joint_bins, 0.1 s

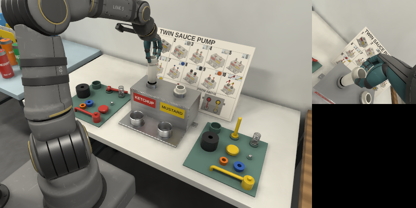R joints -57 18 -56 100 15 33 0, 548 68 234, 0 0 -100, 100 -5 0, 27, tips 13 19 104, 20 59 105, 6 58 105. Torso joints 535. Base. Camera -136 -322 616, 70 38 -60, 49 -87 2

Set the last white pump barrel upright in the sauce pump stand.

128 128 129 129 128 127 128 37 128 128 128 128 128 128 128 128 128 128 128 128 128
